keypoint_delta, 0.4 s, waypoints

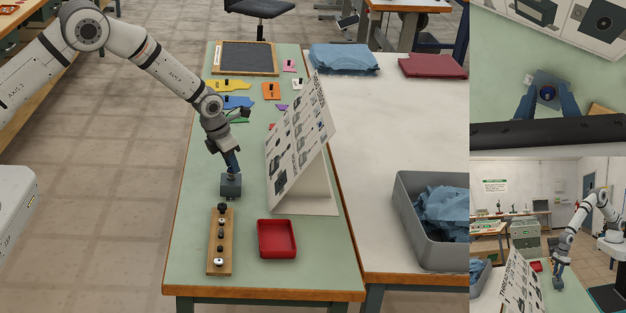R 17 791 1303, 32 94 15, 45 -1 -89, 33. Base. Camera 877, 2 50 86, 100 -3 0

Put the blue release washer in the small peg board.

R500500500508500484492500516
